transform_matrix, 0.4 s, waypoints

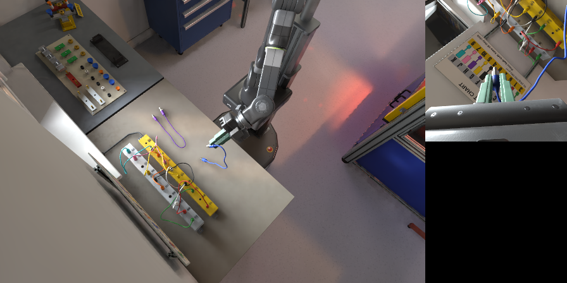R 499 118 390, 81 -22 -54, -29 66 -70, 13. Base. Camera 808 355 1302, -31 -25 -92, -71 71 5
matrix: -0.513 -0.288 0.809 0.499 -0.719 0.658 -0.223 0.118 -0.468 -0.696 -0.545 0.390; gripper: 0.013
base: 0.000 0.000 0.000

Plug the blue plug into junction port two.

matrix: -0.581 -0.166 0.796 0.518 -0.403 0.909 -0.104 0.196 -0.707 -0.382 -0.596 0.346; gripper: 0.007
